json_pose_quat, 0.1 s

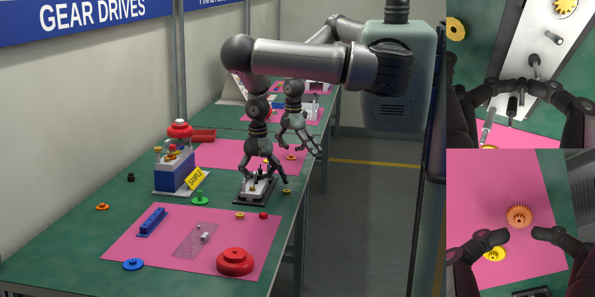R 364 -314 36, 0 0 -100, -95 31 0, 24, tips 0 -22 129, 23 103 129, 0 20 131, -23 100 131. L 424 -17 30, -3 1 -100, 95 31 -3, 8, tips 0 15 129, 23 -82 143, 0 -10 131, -23 -82 143. Base. Camera 115 1469 642, 26 -91 -32, -96 -27 -1
{"right": {"position": [0.364, -0.314, 0.036], "rotation": [0.000, -0.586, 0.810, 0.001], "gripper": 0.024, "thumb": [0.000, -0.022, 0.129], "index": [0.023, 0.103, 0.129], "middle": [0.000, 0.020, 0.131], "ring": [-0.023, 0.100, 0.131]}, "left": {"position": [0.424, -0.017, 0.030], "rotation": [0.015, -0.588, -0.809, 0.008], "gripper": 0.008, "thumb": [0.000, 0.015, 0.129], "index": [0.023, -0.082, 0.143], "middle": [0.000, -0.010, 0.131], "ring": [-0.023, -0.082, 0.143]}, "base": [0.000, 0.000, 0.000]}

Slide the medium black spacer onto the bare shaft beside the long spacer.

{"right": {"position": [0.364, -0.315, 0.036], "thumb": [0.000, -0.021, 0.129], "index": [0.023, 0.102, 0.130], "ring": [-0.023, 0.103, 0.128]}, "left": {"position": [0.425, -0.017, 0.030], "gripper": 0.009, "thumb": [0.000, 0.016, 0.129], "middle": [0.000, -0.012, 0.131]}}
